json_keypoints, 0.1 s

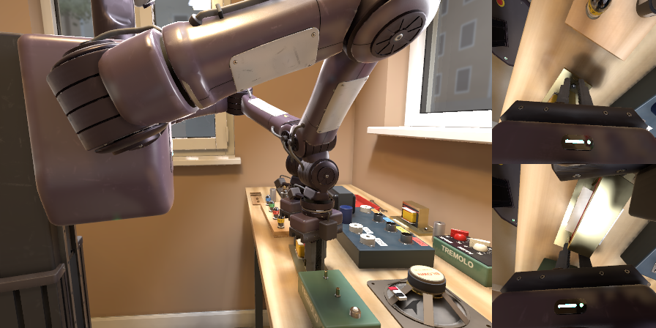R 429 -82 23, 0 0 -100, 98 19 0, 15. L 462 39 23, 0 0 -100, 98 19 0, 15. Base. Camera 120 -562 338, 30 94 -15, 95 -31 -2
{"right": {"points": [429.4, -81.3, 143.3, 411.7, -84.8, 23.4, 446.1, -78.3, 23.3]}, "left": {"points": [462.1, 38.5, 143.3, 479.2, 42.1, 23.3, 445.0, 35.3, 23.3]}, "base": [0.0, 0.0, 0.000]}

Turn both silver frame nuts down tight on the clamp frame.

{"right": {"points": [427.9, -79.7, 142.7, 418.4, -82.5, 22.7, 438.0, -78.6, 22.7]}, "left": {"points": [462.3, 38.9, 142.6, 472.1, 40.9, 22.6, 452.5, 37.1, 22.6]}}
